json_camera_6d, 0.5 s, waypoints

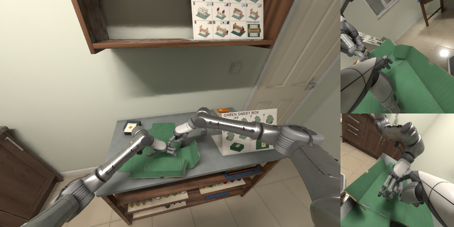R 61 182 702, -1 81 59, -100 -3 2, 0, tips 27 84 102, 31 119 131, 6 43 70, -11 41 63. L -57 279 729, 0 79 61, -100 3 -4, 104, tips 6 34 119, 25 -142 112, 6 -131 119, -12 -143 108. Base. Camera 716, 0 -81 -59
{"right": {"position": [0.061, 0.182, 0.702], "rotation": [-0.030, 0.589, -0.807, -0.999, -0.027, 0.018], "gripper": 0.000, "thumb": [0.027, 0.084, 0.102], "index": [0.031, 0.119, 0.131], "middle": [0.006, 0.043, 0.070], "ring": [-0.011, 0.041, 0.063]}, "left": {"position": [-0.057, 0.279, 0.729], "rotation": [0.048, 0.609, -0.792, -0.999, 0.028, -0.039], "gripper": 0.104, "thumb": [0.006, 0.034, 0.119], "index": [0.025, -0.142, 0.112], "middle": [0.006, -0.131, 0.119], "ring": [-0.012, -0.143, 0.108]}, "base": [0.000, 0.000, 0.000]}

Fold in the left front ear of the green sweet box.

{"right": {"position": [0.060, 0.182, 0.702], "rotation": [-0.038, 0.589, -0.807, -0.999, -0.028, 0.026], "gripper": 0.000, "thumb": [0.027, 0.085, 0.102], "index": [0.030, 0.118, 0.131], "middle": [0.006, 0.043, 0.070], "ring": [-0.011, 0.041, 0.063]}, "left": {"position": [-0.156, 0.274, 0.661], "rotation": [0.183, 0.744, -0.643, -0.981, 0.101, -0.163], "gripper": 0.104, "thumb": [0.006, 0.040, 0.114], "index": [0.025, -0.142, 0.112], "middle": [0.006, -0.143, 0.111], "ring": [-0.010, -0.143, 0.107]}, "base": [0.000, 0.000, 0.000]}
